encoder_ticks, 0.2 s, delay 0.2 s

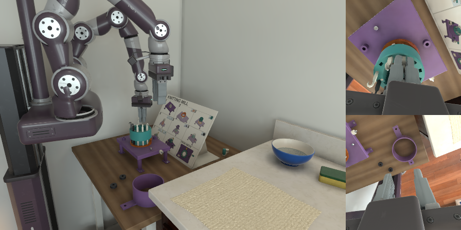R joints 10 -11 26 115 0 51 -10, 330 -234 393, 0 0 -100, 1 -100 0, 36. L joints -12 22 32 113 1 12 70, 359 126 193, 1 -1 -100, 86 -50 1, 7. Torso joints 818. Base. Camera 84 -978 599, 35 88 -32, 93 -37 1
2157,1920,2342,3355,2051,2625,1933,36,1914,2303,2407,3338,2062,2186,2848,7,818,0,0,2048

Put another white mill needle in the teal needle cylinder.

2157,1920,2342,3355,2051,2625,1934,36,1912,2305,2407,3337,2041,2188,2870,22,818,0,0,2048
